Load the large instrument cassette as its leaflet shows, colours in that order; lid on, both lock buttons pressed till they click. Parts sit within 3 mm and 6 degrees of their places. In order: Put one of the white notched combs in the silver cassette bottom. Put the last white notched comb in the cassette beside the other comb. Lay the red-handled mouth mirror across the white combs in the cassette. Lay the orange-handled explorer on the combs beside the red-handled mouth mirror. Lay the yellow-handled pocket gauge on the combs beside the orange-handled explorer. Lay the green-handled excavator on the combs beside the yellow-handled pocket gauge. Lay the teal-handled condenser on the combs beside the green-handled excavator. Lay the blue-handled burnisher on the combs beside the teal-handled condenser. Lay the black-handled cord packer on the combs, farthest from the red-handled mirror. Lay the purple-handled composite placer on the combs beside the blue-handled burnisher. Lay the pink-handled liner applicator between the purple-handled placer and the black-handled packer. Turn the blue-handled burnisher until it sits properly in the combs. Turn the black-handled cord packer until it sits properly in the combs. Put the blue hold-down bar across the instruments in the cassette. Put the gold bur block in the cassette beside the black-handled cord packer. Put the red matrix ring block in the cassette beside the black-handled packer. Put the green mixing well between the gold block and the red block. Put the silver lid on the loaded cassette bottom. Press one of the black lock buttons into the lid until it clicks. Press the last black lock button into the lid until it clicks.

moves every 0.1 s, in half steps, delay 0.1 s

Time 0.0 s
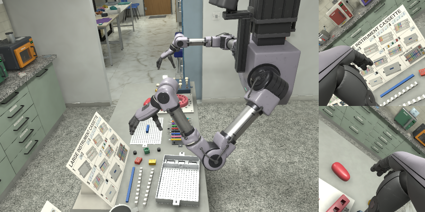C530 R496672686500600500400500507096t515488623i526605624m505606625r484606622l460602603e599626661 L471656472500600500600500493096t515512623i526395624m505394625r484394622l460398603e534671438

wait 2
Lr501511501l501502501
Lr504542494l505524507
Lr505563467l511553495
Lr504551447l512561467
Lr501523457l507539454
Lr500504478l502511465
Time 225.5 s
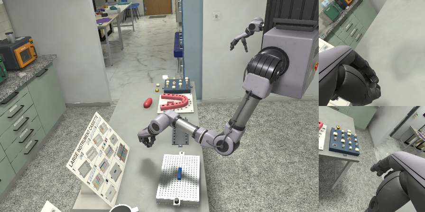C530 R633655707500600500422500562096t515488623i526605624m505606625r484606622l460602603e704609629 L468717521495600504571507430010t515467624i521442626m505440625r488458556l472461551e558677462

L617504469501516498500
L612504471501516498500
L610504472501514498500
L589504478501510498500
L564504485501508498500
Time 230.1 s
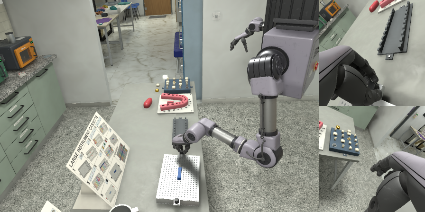C530 R633655707500600500422500562096t515488623i526605624m505606625r484606622l460602603e704609629 L511724513496600505560507420018t516470624i522440625m505435626r488457556l472460551e593679446

L513436498t499500500i500498500m500500499r500502506l500502505
L539426496497500497500t499502500i500498500m500498499r500500505l500500504
L566428492493500496500m500497500l500500502
L568442491494500494500
L552460494496500494500r500500501l500500501
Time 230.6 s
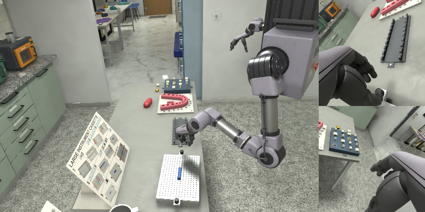C530 R633655707500600500422500562096t515488623i526605624m505606625r484606622l460602603e704610629 L518708512498600502560503420031t515476624i523430625m505430625r489460565l473462559e597679446

L529480495
L511494499
hold
hold
hold
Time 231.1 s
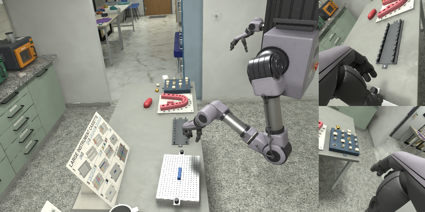C530 R633655707500600500422500562096t515488623i526605624m505606625r484606622l460602603e704610629 L525703510500600500560500420033t515477624i523429625m505429625r489460566l473462560e604679450

hold
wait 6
L500500500498500499500
hold
hold
hold
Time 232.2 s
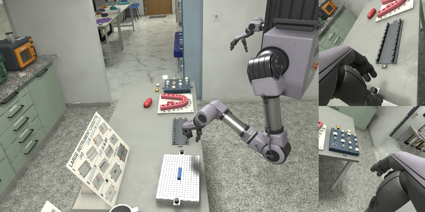C530 R633655707500600500422500562096t515488623i526605624m505606625r484606622l460602603e704610629 L525703511500600500560500420033t515477624i523429625m505429625r489460566l473462560e603679451

hold
hold
hold
hold
hold
